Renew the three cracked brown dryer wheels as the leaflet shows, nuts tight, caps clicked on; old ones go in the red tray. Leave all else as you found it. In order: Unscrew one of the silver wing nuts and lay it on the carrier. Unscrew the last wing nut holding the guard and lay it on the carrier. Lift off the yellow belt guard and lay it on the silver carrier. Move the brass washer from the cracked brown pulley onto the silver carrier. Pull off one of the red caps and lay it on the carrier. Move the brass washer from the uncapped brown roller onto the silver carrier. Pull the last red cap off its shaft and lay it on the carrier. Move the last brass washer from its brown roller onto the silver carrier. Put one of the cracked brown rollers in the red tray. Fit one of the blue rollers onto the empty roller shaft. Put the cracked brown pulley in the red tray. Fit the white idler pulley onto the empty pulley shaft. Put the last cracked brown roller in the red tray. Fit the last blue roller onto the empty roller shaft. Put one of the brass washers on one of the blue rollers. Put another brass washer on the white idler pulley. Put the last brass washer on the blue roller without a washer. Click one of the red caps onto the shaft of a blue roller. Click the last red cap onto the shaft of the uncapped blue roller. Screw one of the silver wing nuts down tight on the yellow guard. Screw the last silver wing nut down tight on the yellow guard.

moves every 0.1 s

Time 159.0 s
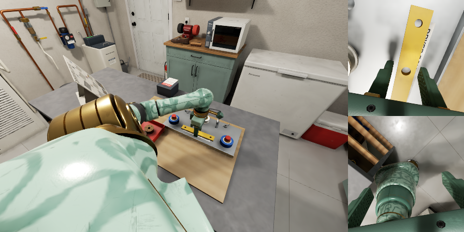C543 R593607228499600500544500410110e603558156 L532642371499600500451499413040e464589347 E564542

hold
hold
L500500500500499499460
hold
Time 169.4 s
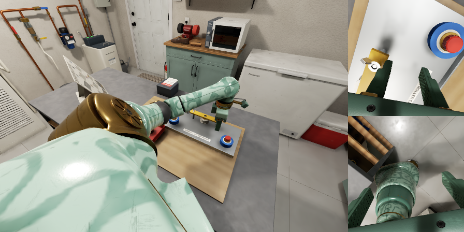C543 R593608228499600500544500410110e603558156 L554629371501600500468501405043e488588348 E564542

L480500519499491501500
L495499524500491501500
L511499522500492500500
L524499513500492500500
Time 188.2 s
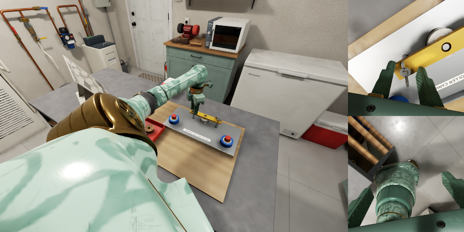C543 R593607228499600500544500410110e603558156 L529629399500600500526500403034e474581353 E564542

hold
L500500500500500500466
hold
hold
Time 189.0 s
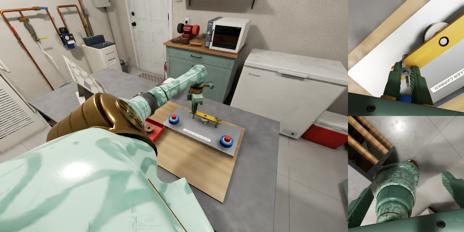C543 R593607228499600500544500410110e603558156 L529629399500600500503500400014e474582353 E564542

L499500500500550500500
L499500500501552500500
L499500500501552499500
L499500501501552499500e502503498
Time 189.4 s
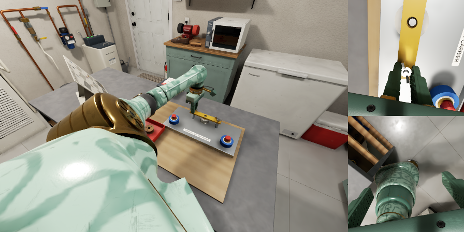C543 R593608228499600500544500410110e603558156 L529629399500600500432500426015e474582353 E564542

L499500501501553500500
L500500500501550500500
L500500500501532500500
L500500500500514500500
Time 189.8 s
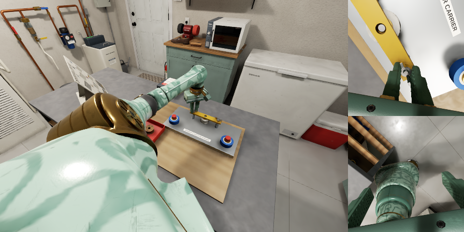C543 R593608228499600500544500410110e603558156 L529629399500600500404500471016e475583352 E564542

hold
hold
L500500500500504500528
hold
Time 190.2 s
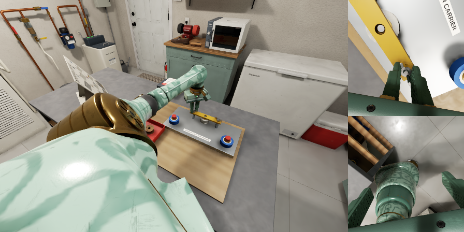C543 R593608228499600500544500410110e603558156 L529630400500600500404500473031e475583352 E564542

hold
L500499500
L499496500500501500504
L499482500
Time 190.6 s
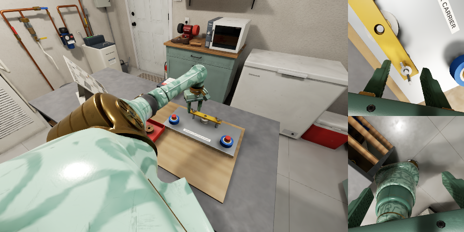C543 R593608228499600500544500410110e603558156 L529629400500600500403500475048e475583352 E564542

L498467499500500500508
L494457499
L488453498500500500508
L478456497
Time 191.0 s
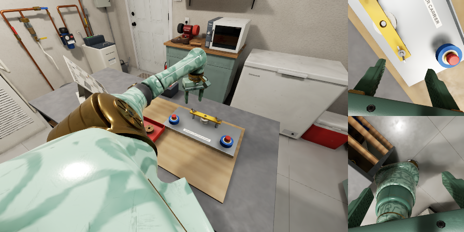C543 R593608228499600500544500410110e603558156 L525610399500600501403500475064e470574356 E564542

L468463496499500500506e466474506
L464476495
L467489495
L480495497
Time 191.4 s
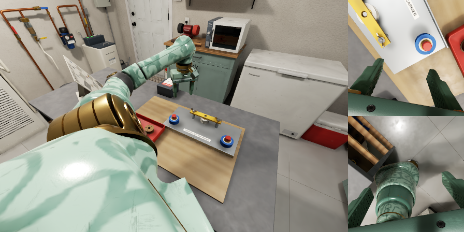C543 R593607228499600500544500410110e603558156 L512600397500600500403500475070e455564357 E564542

hold
L499500500
hold
hold
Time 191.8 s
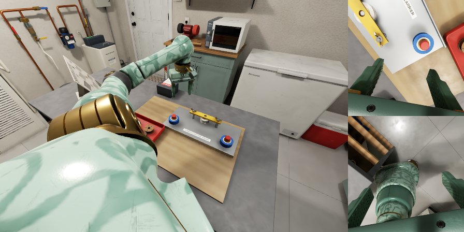C543 R593608228499600500544500410110e603558156 L511600397500600500403500475070e454563357 E564542

hold
hold
hold
hold
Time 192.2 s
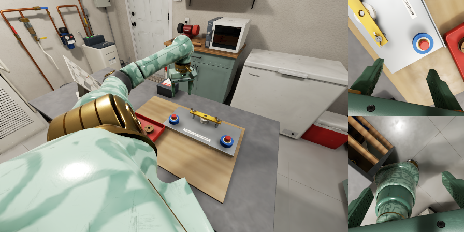C543 R593608228499600500544500410110e603558156 L511600397500600500403500475070e454563357 E564542

hold
hold
hold
hold
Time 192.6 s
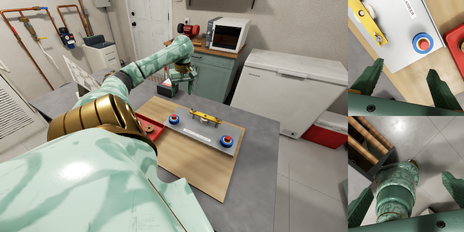C543 R593608228499600500544500410110e603558156 L511600397500600500403500475070e454563357 E564542

done
